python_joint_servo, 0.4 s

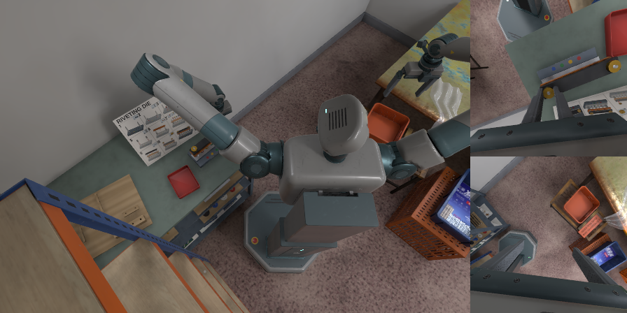R joints -13 137 4 121 -52 59 -153, 452 -415 314, 0 0 -100, 0 -100 0, 128. L joints -31 132 -4 137 89 -37 -92, 381 405 126, 0 0 -100, -50 87 0, 27. Torso joints 754. Base. Camera -296 279 1253, 42 4 -91, 3 -100 -3
right.servo_j([-0.222, 2.396, 0.069, 2.109, -0.908, 1.026, -2.667])
right.gripper.move(0.128)
left.servo_j([-0.545, 2.300, -0.065, 2.384, 1.550, -0.646, -1.605])
left.gripper.move(0.027)
torso.move(0.754)
base.move(0.000, 0.000, 0.000)

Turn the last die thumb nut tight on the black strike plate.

left.servo_j([-0.547, 2.305, -0.070, 2.382, 1.549, -0.641, -2.132])
left.gripper.move(0.016)
